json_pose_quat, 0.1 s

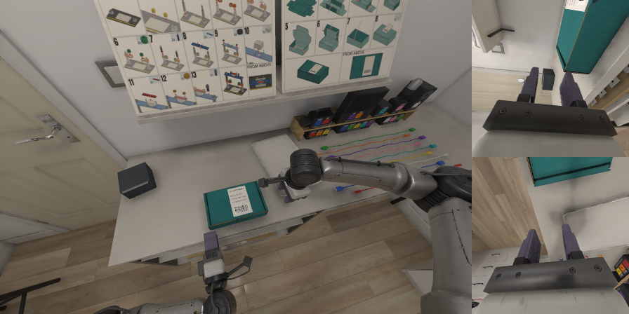R 404 -247 150, 0 1 -100, 100 2 0, 40. L 336 41 95, 100 1 -7, -7 1 -100, 40. Base. Head -14 54. Camera 231 -18 676, 57 -14 -81, -24 -97 0
{"right": {"position": [0.404, -0.247, 0.150], "rotation": [0.002, -0.701, -0.713, -0.002], "gripper": 0.040}, "left": {"position": [0.336, 0.041, 0.095], "rotation": [0.485, -0.519, 0.517, -0.478], "gripper": 0.040}, "base": [0.000, 0.000, 0.000], "head": [-0.243, 0.944]}

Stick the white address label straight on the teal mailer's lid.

{"right": {"position": [0.402, -0.278, 0.160], "rotation": [0.002, -0.701, -0.713, -0.001]}, "left": {"position": [0.336, 0.041, 0.094], "rotation": [0.485, -0.519, 0.517, -0.477]}}
